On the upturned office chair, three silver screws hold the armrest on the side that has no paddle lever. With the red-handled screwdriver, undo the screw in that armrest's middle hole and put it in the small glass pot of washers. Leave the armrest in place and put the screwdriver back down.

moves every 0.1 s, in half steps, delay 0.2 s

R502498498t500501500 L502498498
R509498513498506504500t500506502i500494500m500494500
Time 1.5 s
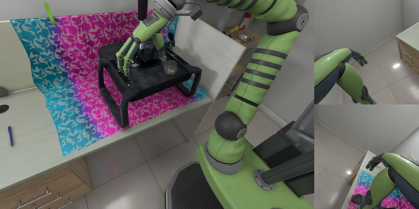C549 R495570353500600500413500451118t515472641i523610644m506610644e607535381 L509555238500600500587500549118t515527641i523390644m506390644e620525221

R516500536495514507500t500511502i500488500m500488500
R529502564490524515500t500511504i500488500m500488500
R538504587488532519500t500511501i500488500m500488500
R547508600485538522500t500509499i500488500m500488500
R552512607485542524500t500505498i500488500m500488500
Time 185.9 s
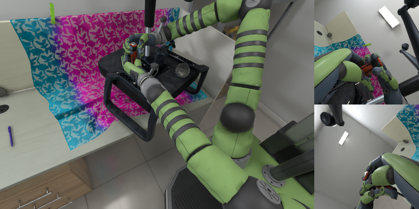C549 R485577389489500401401500511021t515527647i523565645m506561644e588532402 L484589402509500600600500491023t515482647i522448642m506439644e552582262

R512500463t500494500i499492499 L499498528t500494500i501491502
R506500462t500494500i499491498 L500498530t500492500
R501500458i498490498 L502498534t500491500
R494502467i498490498 L507498529t500490500
R485500472i498490498 L518498520
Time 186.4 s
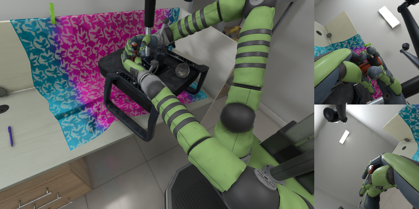C549 R486577385490500401401500510027t515522647i524565644m506561644e588529399 L483589407506500600600500494029t515484646i523440643m506439644e554582268

R476500481i498489498 L527496513t501490500
R469500492 L536496502t501492500
R471498505 L537496492t500496500
R482498516i501503501 L529498479t500501500i500499500
R491498527i501506502e490518519 L523500473t499505500i500503500
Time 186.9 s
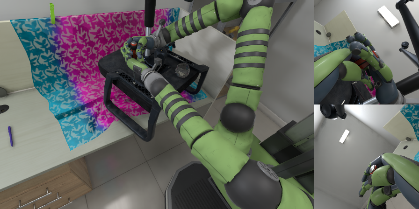C549 R483577381491500400400500509023t515520647i522554642m506561644e586530400 L486589409506500600600500494020t516474647i523438644m506439644e555580270

R494498532t499505500 L520500470t500505500i500506500
R496498536t499507500 L512500469t500504500i500507500e499474476
R496498538t499509500i500501500 L506500466i499510499
R496498536t499511500 L505500470i499513498
Rt499511500 Li498516497
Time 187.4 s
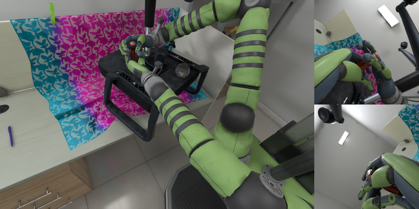C549 R481578386488500401401500512031t515515646i523560644m506561644e585531401 L488589404509500600600499491028t515478647i524431645m506439644e553579264

Rt500512500 Li498519496
Rt500514500 Li498520495
Rt500515500 Li497522494
Rt500516500 Li497523494
Rt500517500 Li496524494
R505496507t501518500 L506498499i496524493
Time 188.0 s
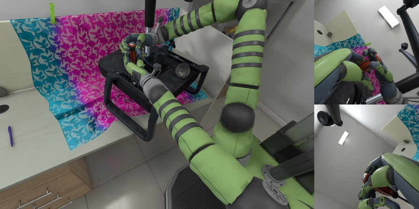C549 R481578389489500401401500511031t514515646i523560644m506561644e585533403 L487589401509500600600499491029t515479647i525431645m506439644e552578260

R520496504t501519499 L492498499i496525493
R532494504t501520499 L482498502i497524493
R538494502 L474500501i498521493
R535494494t501512499 L477500507i498514495
R526496483t501507499e504488486 L486500514i499507497
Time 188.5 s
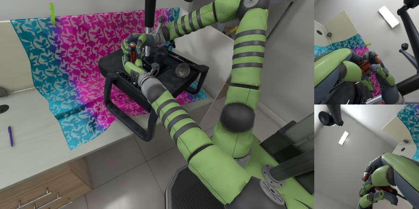C549 R483578389489500401401500511022t515524646i523561644m506561644e586533402 L485589401509500600600499491022t515479647i522444642m506439644e552580261

R518498470t501501500e500486484 L493500521t500496500i499501500
R512500463t500496501i499491498e496484481 L499500528t500493500i500497501
R506502462t500489501i499490498 L500500530t500492500i501494502
R503502460t499488501i498490498 L502500532t500491500i501491503
R494500467i498489498 L507498527t500490500i502489503
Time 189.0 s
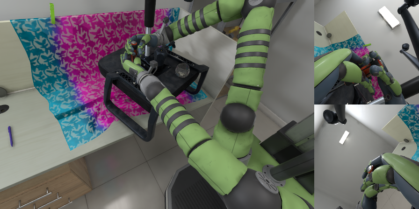C549 R487577386490500401401500510017t515532646i524566645m506561644e587529399 L483589405507500600600500493024t515485646i521452640m506439644e554581268

R485500472i498488498 L518498522t500489500i501491502
R476500481i498488498 L527496513t500489500
R469500492i498491498 L536496504t500492500i500498501
R471498503i499496499 L537496492
R482498518i500503501 L529498479t499500500
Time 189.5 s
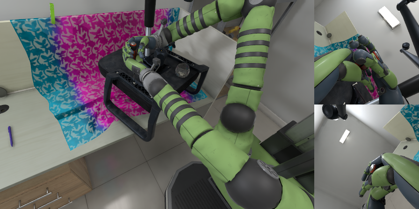C549 R484577382491500400400500509023t515521647i523557643m506561644e586529398 L485589409505500600600500495022t515476647i523440643m506439644e555580271

R491498527i501507502 L523500473t500505500
R494498534 L518500470t500506500i500506499
R496498536t500507500i501504501 L512500467i500508499
R496498538t500509499e491526527 L506500466i499510498
R504498533t500511500i500501500e495520522 L496500469i499512498
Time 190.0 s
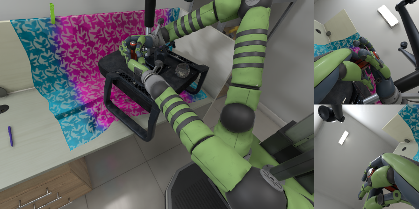C549 R481577385489500401401500511032t515514647i523560644m506561644e585531401 L488589405509500600600499491027t515478647i524431645m506439644e553579264

R520496520t500512500e501508508 L484498482i498515497
R533494510t500512500e508500499 L473498491i498518497
R540494503t500511499e513492491 L468498498i498516497
R537496492e512490487 L473500505i498510497
R528498481e508488487 L484500514i499503499
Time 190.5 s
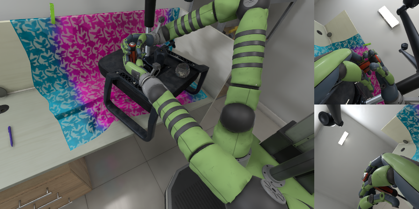C549 R483577389489500401401500511024t515523647i523562644m506561644e586532401 L485589402509500600600500491022t515479647i523443643m506439644e552580262

R520500470t500495500i500495499e502488484 L493498523i500496501
R512500463t500491500i499492498 L499498528t500494500i501492502
R506500462i498490498 L500500530t500493500i501492502
R501500460t500495500i498490498 L502500532t500491500
R494500465i498490498 L507498527t500491500
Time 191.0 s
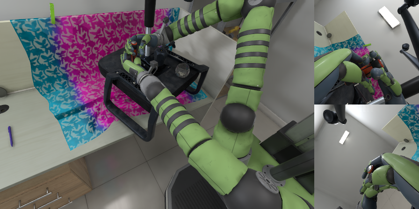C549 R487577386490500401401500510024t515525646i524566644m506561644e587529398 L483589405507500600600500493028t515484646i523443643m506439644e554581268

R485500472i498489498 L518498522t500490500
R476500481i498489498 L527496513t500489500
R468500494 L536496504
R471498505 L537496492
R482498518i501503501 L529498479t500501500
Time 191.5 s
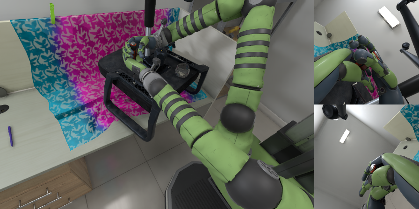C549 R484577382491500400400500509022t515522647i522556642m506561644e585529398 L485589409506500600600500494020t515475647i523440644m506439644e555579271

R489498525i501506502 L523500473t500505500
R494498532t499504500 L520500470t500506500i500506499
R496498536t499506500i500503501 L512500469i500508499
R495498540t499508500e493526529 L506500466i499510498
R504498533t499510500i500501500e495520524 L497500471i499513498
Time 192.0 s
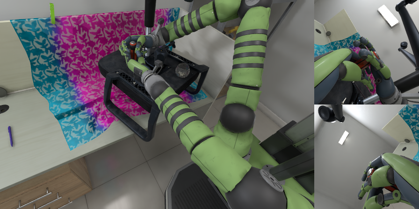C549 R481577384489500401401500511030t515515646i523559644m506561644e585531400 L488589406509499600600499491026t515477647i524432645m506439644e553579265

R520496520t499512500e501508510 L484498482i498515497
R533496510t500512500e508498499 L475498493i498517497
R540494503t500511500 L466498498i498515496
R537496492 L471498505
R527496479 L484498514i499501500
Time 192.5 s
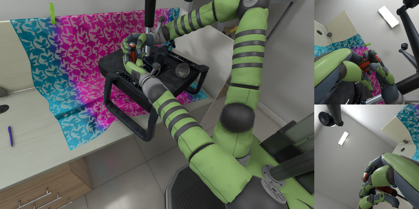C549 R483577389489500401401500511024t514523646i523562644m506561644e586531401 L485589402509500600600500491023t515479647i523443643m506439644e552580262

R520498470t500496500i500494499 L493498521t500496500i500493502
R512500463t500494500i499491498 L499498526t500493500i501492502
R506502462i499490498 L500500530t500492500
R503502460t501497500i498490498 L502500532t500491500
R494502465i498490498 L507498527t500491500
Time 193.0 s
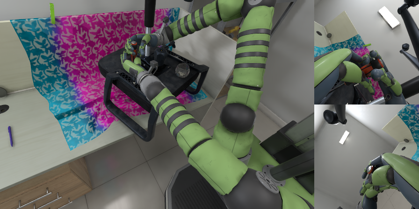C549 R487577386490500401401500510025t514524647i524566645m506561644e587529398 L483589405507500600600500493029t515485646i522442643m506439644e553581266

R485500472t500499500i497489498 L518498522t500490500i500499500
R476500483i498489498e483504504 L527498513t500490500
R468500494i498492498e480510512 L536496504t500492500
R471498505 L537496492
R482498516i500503501 L527496479t500501500
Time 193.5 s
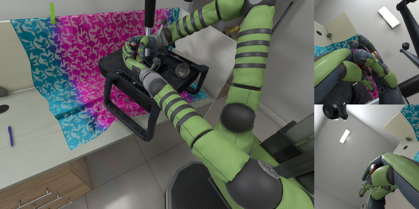C549 R484577382491500400400500509022t515521647i522556643m506561644e584529398 L485589409506500600600500494021t515475647i523439643m506439644e555579271

R491498525i501506502 L523498473t500505500i500504500
R494498532t500505500i501506502 L518498470t500506500
R496498536t500507500 L512498469i499508499
R496498538t500509500 L506500466i499510499
R496498534t500510500 L505500470i499513498
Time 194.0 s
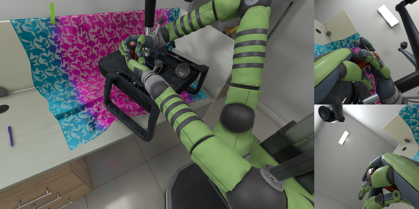C549 R481577385489500401401500511031t515515646i523560644m506561644e584530400 L488588405509500600600499491027t515478647i524431645m506439644e553578264

R497498524t500511500 Li498515497
Rt500512500 Li498518496
Rt499513500 Li497520496
Rt499514500 Li497521495
Rt500516500 Li497523494
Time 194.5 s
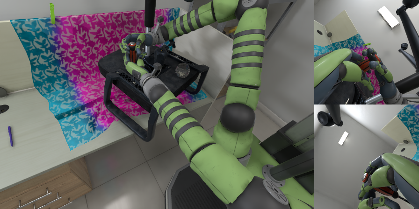C549 R481577389489500401401500511031t515515646i523561644m506561644e584533402 L487589401509500600600499491029t515479647i524430646m506439644e552578261

Rt500517500 Li497524494
R505496507t500518500 L506500499i497524493
R520496504t500519500 L494500499i497525493
R532494504t500520499 L482500500i497524493
R538494500e510490487 L474498501i497520493
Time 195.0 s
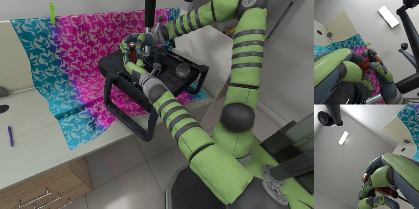C549 R481577389489500401401500511031t515516647i523561644m506561644e584532402 L486588401509500600600499491027t515479647i524434645m506439644e552578261

R533494492e506488485 L477500507i497513495
R526496483e502486484 L486500514i498506497
R517498472t501501500i500494498e500486484 L493500521t500496500i499501500
R512500463t501497500i499491497e498486484 L499500528t500493500i501497501
R507502461t500489501i499490498e496486483 L500500530t500492500i501494502
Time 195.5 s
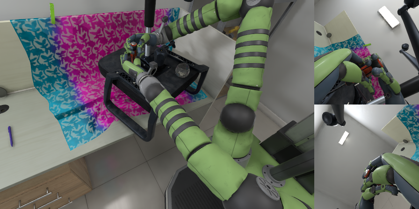C549 R486577388489500401401500511015t515535646i524568645m506562644e586529399 L483588403508500600600500492023t515485646i521454639m506439644e553581265

R501502460t500488501i498490498e494488483 L502500532t500491500i502491503
R494502467i498490498 L507498527t500490500i501489503
R485500472t500496500i498489498 L518498522t500490500i501492502
R476500483i498489499 L527496513t500489500
R469500492t500499500i498492499 L536496504t499492500
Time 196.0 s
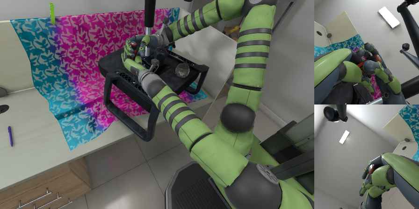C549 R486577383490500401401500510026t515523647i524565644m506561644e585528396 L484589408506500600600500494026t515483647i522444642m506439644e555581270

R471498503 L537496492i500499501
R482498516i500503501 L529498479t500501500
R491498525i501506501 L523498473t500505500e497472471
R494498532t500506500i501506501 L520500470t500506500i500506499e499470474
R496498536t500508500 L512500469i500508499e499472476
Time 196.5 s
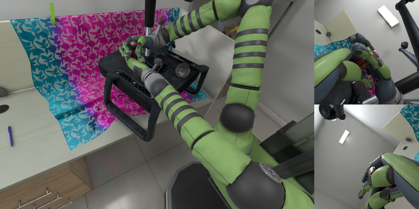C549 R481577382489500401401500511027t515516647i522555643m506561644e583529398 L487588408508500600600500492021t515473647i523434645m506439644e555579268

R496498538t499509500 L506500466i500510498
R504498535t499511500 L495500471i499513498
R520496522t499512500 L484498482i498515497
R533494510t500513500e508500497 L473498491i497517497
R542494503e510492487 L468496496i498516496
